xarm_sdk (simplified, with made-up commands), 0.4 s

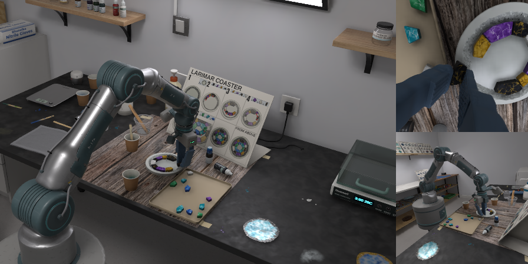R 623 -230 37, 3 3 -100, 68 73 4, 14. Base. Camera -878 -606 1034, 85 18 -49, 24 -97 5
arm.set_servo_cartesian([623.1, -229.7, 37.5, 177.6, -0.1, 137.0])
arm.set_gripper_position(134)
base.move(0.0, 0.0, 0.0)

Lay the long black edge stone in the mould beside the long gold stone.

arm.set_servo_cartesian([634.9, -198.9, 30.7, 180.3, -0.5, 159.9])
arm.set_gripper_position(104)
base.move(0.0, 0.1, 0.0)
